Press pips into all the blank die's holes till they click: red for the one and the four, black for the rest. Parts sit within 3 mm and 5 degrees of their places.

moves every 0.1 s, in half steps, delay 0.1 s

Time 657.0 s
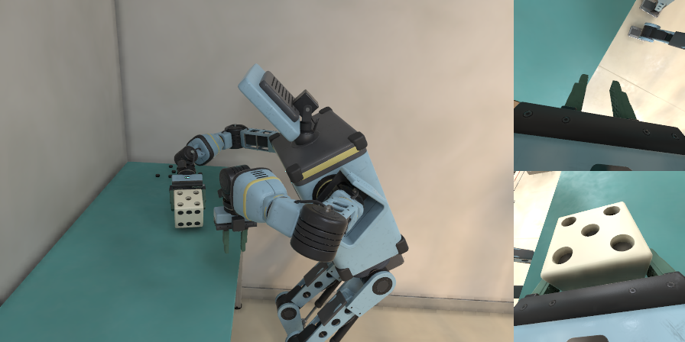C523 R445681576517556419402500480100e483647681 L493664492499600500596501526036e538609429

R502508501470500494500e517538506
R500504500479500496500
R500502500487500498500
R502500501492500498500
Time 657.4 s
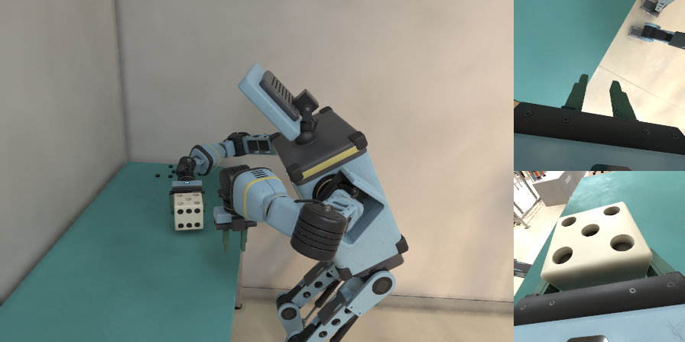C523 R445684576518539410402500480100e486653682 L493664492499600500596501526036e538609429

hold
hold
hold
R500506500
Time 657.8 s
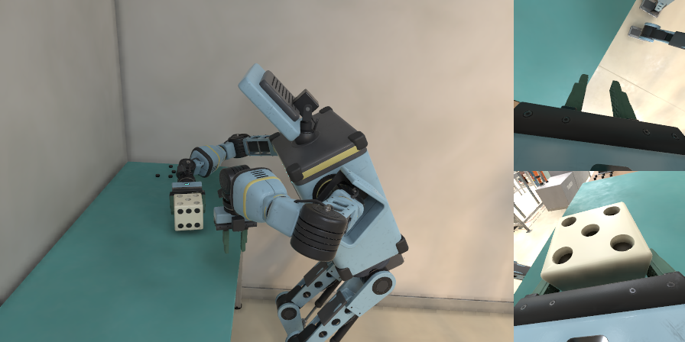C523 R445684576518537409402500480100e486654682 L493664492500600500596500526036e538609429

R500514500
R501514498
R501508498500500500510
hold
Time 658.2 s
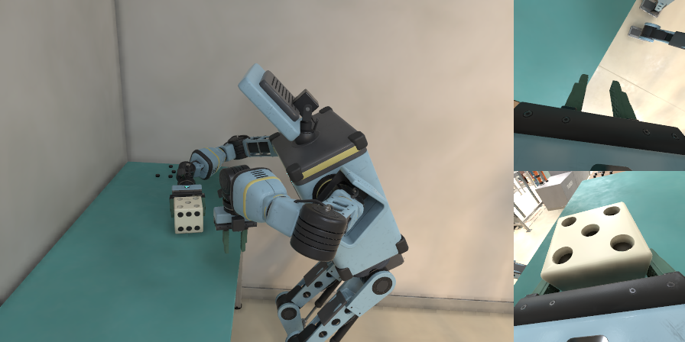C523 R445687575518537409402500480109e486655682 L493664492499600500596501526036e538609429

R501506503
hold
R499500502
R500488509
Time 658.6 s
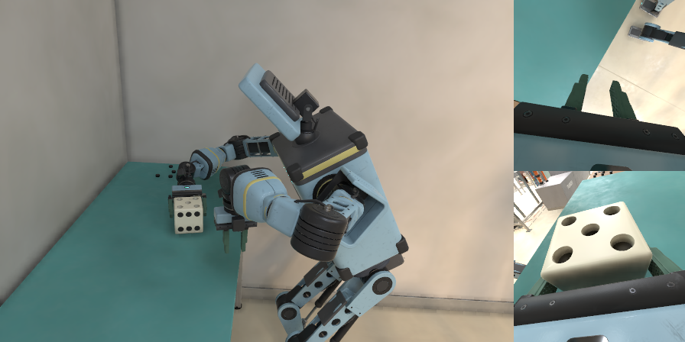C523 R445687576518537409402500480110e486655682 L493664492499600500596501526036e538609429

R496470521
R493444537
R489426553
R484432568508498502500
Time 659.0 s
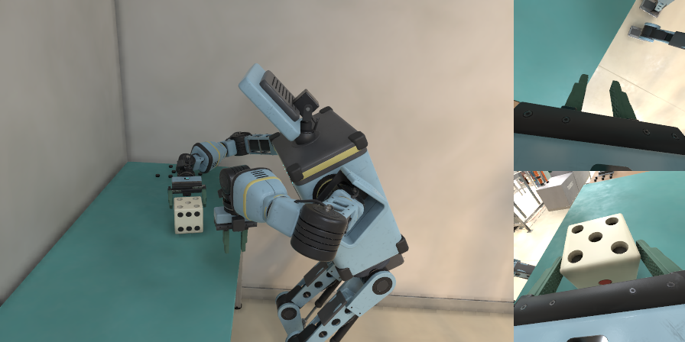C523 R443676584518537409402500480110e489650686 L493664492499600500596501526036e538609429

R480448577516498504500
R470472588524500505500e513454522
R463494598530500506460
R460504603534500508460
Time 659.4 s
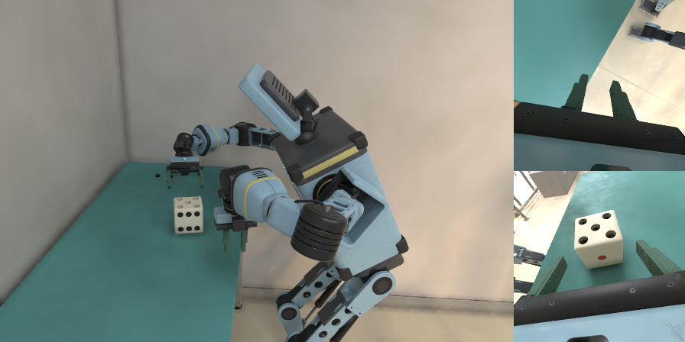C523 R437669603517553417402500480108e492641691 L493664492499600500596501526036e538609429

R459510605537500507460
R459514605537500507460
R459516605536500509460
R459518605536500509472e495474497
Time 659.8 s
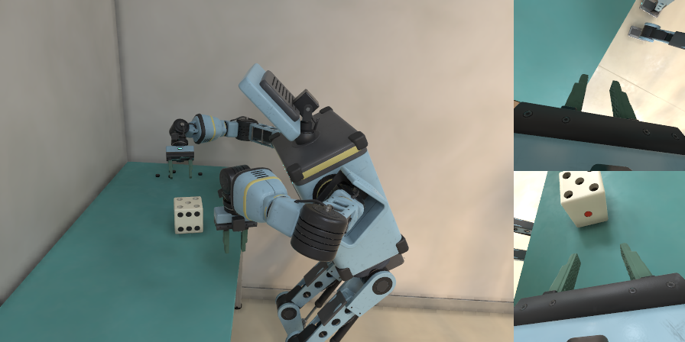C523 R429671627513574434402500480050e492636692 L493664492499600500596501526036e538609429

R459522605537500507500
R457524604537500507500
R457526604536500509500
R459530605538500510500
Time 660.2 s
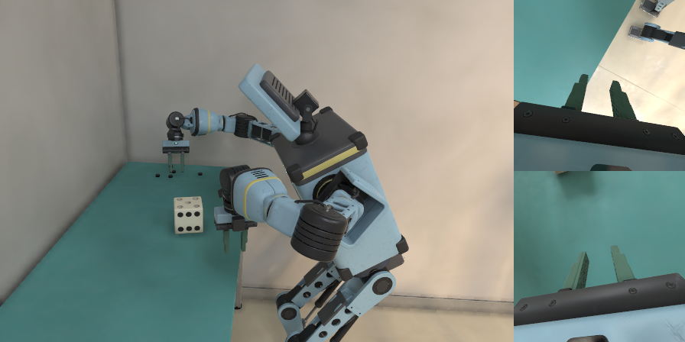C523 R420676650509589456402500480036e490633690 L493664492499600500596501526036e538609429

R460534603538500508500
R459538600537500507500
R460542599536500509500
R463548589534500508500
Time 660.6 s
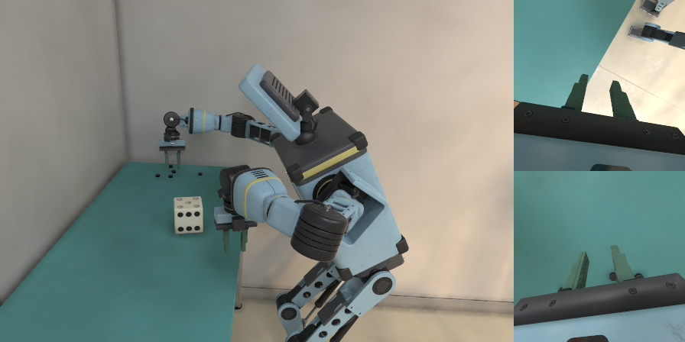C523 R412683673504598482402500480036e486632687 L493664492499600500596501526036e538609429

R468548578530500508500
R478540554523500507500
R487528531516500504500
R492516512
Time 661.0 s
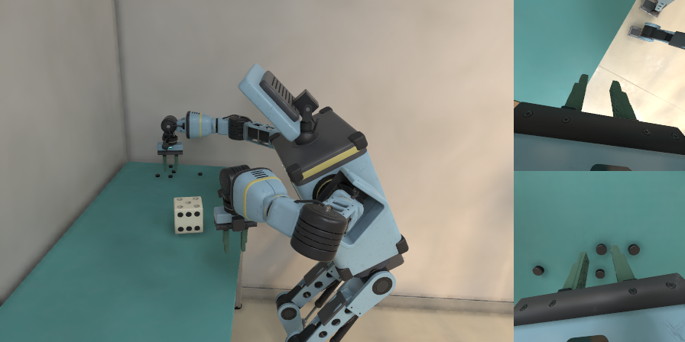C523 R407691686501600499402500480036e484634684 L493664492499600500596501526036e538609429

hold
hold
hold
R500516500
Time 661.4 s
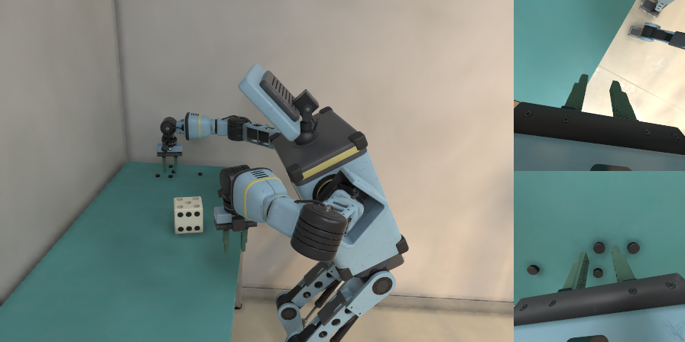C523 R407692686500600500402500480036e484634684 L493664492499600500596501526036e538609429

R502532501
R502530501
R500520500
R499510497
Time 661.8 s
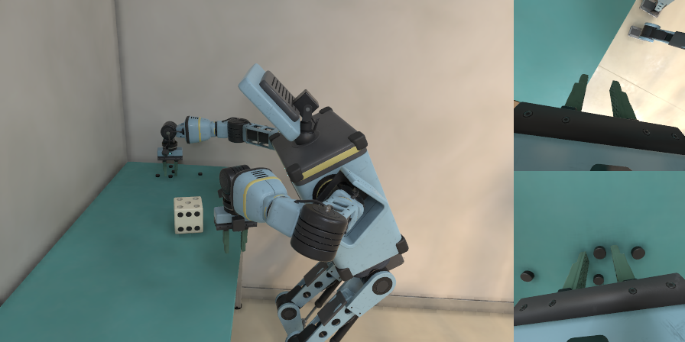C523 R407698686500600500402500480036e484637684 L493664492499600500596501526036e538609429

hold
R500500500
R500500500500500500473
R500500500
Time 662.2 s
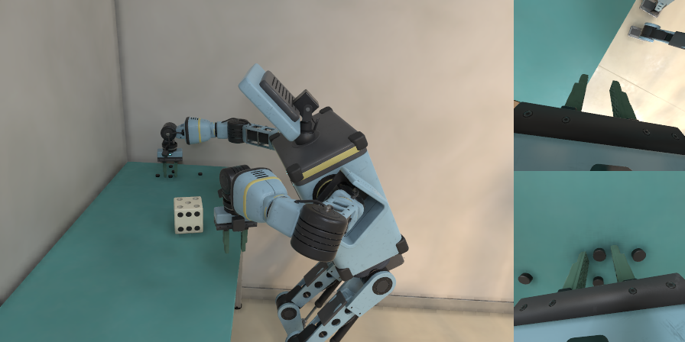C523 R407698686500600500402500480032e484637684 L493664492499600500596501526036e538609429

hold
hold
R500498500
R500484500e502486501
